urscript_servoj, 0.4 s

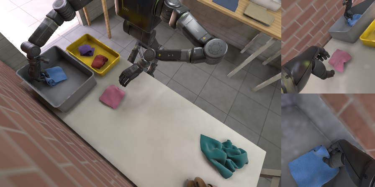R joints 73 21 -81 28 82 -51 -4, 665 -274 49, -20 -4 -98, 96 19 -20, 5, tips 21 36 124, 21 58 126, 4 55 125, -12 50 122, -28 51 109. L joints 96 72 -125 138 13 -44 80, 377 203 152, 22 -10 -97, -90 37 -24, 49, tips 15 -15 124, 21 -79 125, 4 -80 126, -13 -79 121, -27 -82 109. Torso joints 350. Base. Camera 706 493 892, -38 -20 -90, -60 80 7
servoj([1.2667, 0.3621, -1.4202, 0.4970, 1.4296, -0.8917, -0.0755]) # right
rq_move(241) # right
set_thumb([0.021, 0.036, 0.124]) # right
set_index([0.021, 0.058, 0.126]) # right
set_middle([0.004, 0.055, 0.125]) # right
set_ring([-0.012, 0.050, 0.122]) # right
set_little([-0.028, 0.051, 0.109]) # right
servoj([1.6734, 1.2580, -2.1821, 2.4120, 0.2228, -0.7695, 1.3989]) # left
rq_move(124) # left
set_thumb([0.015, -0.015, 0.124]) # left
set_index([0.021, -0.079, 0.125]) # left
set_middle([0.004, -0.080, 0.126]) # left
set_ring([-0.013, -0.079, 0.121]) # left
set_little([-0.027, -0.082, 0.109]) # left
set_torso([0.350])
set_base([0.000, 0.000, 0.0000])

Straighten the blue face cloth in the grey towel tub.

servoj([1.2419, 0.3859, -1.4241, 0.5444, 1.3883, -0.7925, 0.0065]) # right
rq_move(255) # right
set_thumb([0.016, 0.049, 0.120]) # right
set_index([0.020, 0.050, 0.123]) # right
set_middle([0.005, 0.051, 0.124]) # right
set_ring([-0.012, 0.051, 0.122]) # right
set_little([-0.028, 0.053, 0.109]) # right
rq_move(123) # left
set_ring([-0.013, -0.079, 0.122]) # left
set_little([-0.027, -0.081, 0.109]) # left
